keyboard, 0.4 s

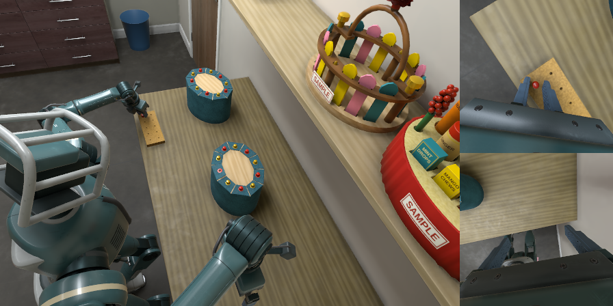R 66 667 182, 0 100 0, 33 0 -94, 110. L -352 1042 1032, 14 94 31, 91 0 -42, 26. Base. Camera 1080, 6 79 61, 100 -7 0

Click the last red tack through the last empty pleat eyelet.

L> x26
